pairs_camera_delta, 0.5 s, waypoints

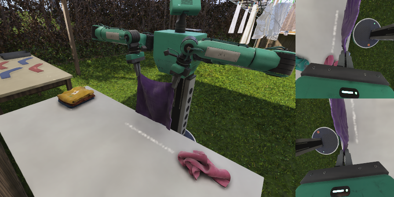R -57 -151 930, 15 92 36, -64 37 -68, 4. L 138 -68 789, -20 78 60, 64 -36 68, 3. Base. Camera 1461, 3 -87 -49

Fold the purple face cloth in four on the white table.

R: position x=-24 y=+47 z=+10 rotation rx=+1.8 ry=+1.0 rz=-1.0 grip=-4 | L: position x=-11 y=+54 z=+5 rotation rx=+1.5 ry=+0.4 rz=-1.7 grip=-3 | base forward=+0 left=+0 turn_left=+0.0
